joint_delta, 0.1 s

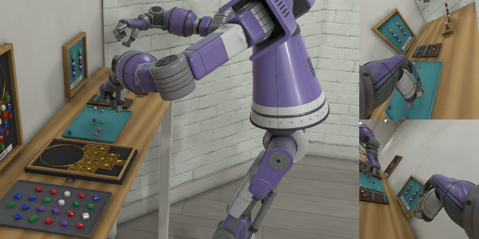R joints 62 27 -27 52 113 -67 -80, 614 -134 155, 26 62 -74, 30 68 67, 8, tips 17 31 106, 18 64 108, 6 43 74, -10 40 66. L joints 63 67 -71 111 61 -42 14, 444 223 46, 0 0 -100, -83 56 0, 1, tips 18 -34 106, 18 -57 107, 7 -43 69, -10 -41 61. Torso joints 519. Base. Camera -265 1495 729, 32 -84 -44, -93 -37 4

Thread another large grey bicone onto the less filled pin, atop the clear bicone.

R500500500499500500500501t500499500i500500500m500500500r500500501 L507430523547377389683499t500498500i500501499m500500500r500500500 B500500500
